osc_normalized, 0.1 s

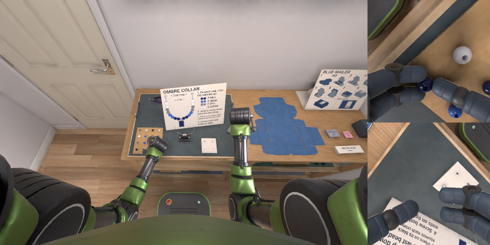R 480 -274 1027, -1 0 -100, -74 67 0, 20, tips 0 -19 129, 12 18 131, -12 18 131. L 436 181 817, 0 0 -100, 75 67 0, 5, tips 0 12 127, 12 -11 130, -12 -10 129. Base. Camera 99 0 1769, 50 1 -87, 1 -100 0

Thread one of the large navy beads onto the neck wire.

[0.000, 0.000, 0.000, 0.000, 0.000, 0.000, 0.68, 0.000, 0.000, 0.000, 0.000, 0.000, 0.000, 0.000, 0.000, 0.000, -0.001, -0.001, 0.014, 0.000, 0.000, 0.000, 1.00, 0.000, 0.000, 0.000, 0.000, 0.000, 0.000, 0.000, 0.000, 0.000, 0.000, 0.000, 0.000]
